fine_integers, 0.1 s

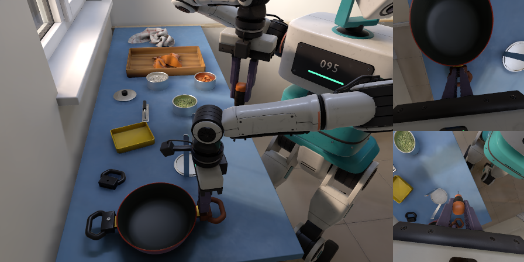R 325 -138 264, 0 0 -100, -34 94 0, 28. L 545 -42 70, 0 0 -100, -54 -84 0, 8. Base. Camera 860 260 660, -53 -57 -63, -74 67 2
32466,-13801,26435,5461,-30907,-51,2837,54463,-4214,7012,30121,-8863,13,817,0,0,0

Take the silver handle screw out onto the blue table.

32495,-13803,26475,5462,-30907,-51,1841,54465,-4209,7150,30120,-8867,4,710,-2,-1,1
